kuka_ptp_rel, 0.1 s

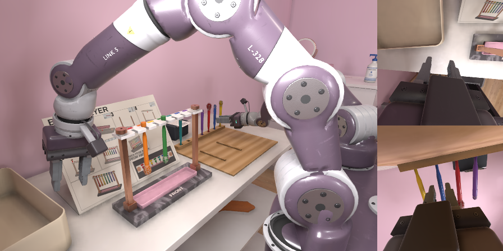R joints 36 59 20 71 -55 -60 -155, 656 -423 83, 97 17 -18, -18 98 1, 26. L joints 29 15 16 90 1 43 -40, 467 410 205, 24 12 -96, -16 -97 -16, 42. Torso joints 636. Base. Camera -13 567 486, 63 -70 -35, -75 -67 -1

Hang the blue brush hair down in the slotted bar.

; hold
